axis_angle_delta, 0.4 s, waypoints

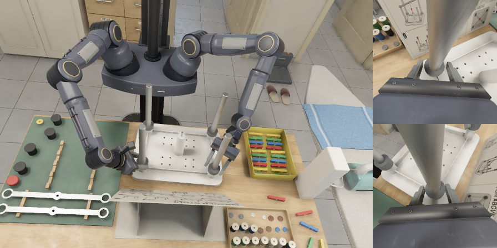R 545 3 83, -37 60 -71, 85 52 0, 53. L 554 304 82, 59 -39 -70, -55 -84 1, 60. Base. Camera 1086 65 1061, -61 10 -79, 0 99 13

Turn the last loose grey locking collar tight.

right position: -0.1 0.1 -0.1; rotation: -0.01 0.02 1.00 3.7; gripper: 4.5
left position: 0.0 0.1 0.0; rotation: 0.16 0.05 0.99 3.2; gripper: 4.5
base: 0.0 0.0 0.0
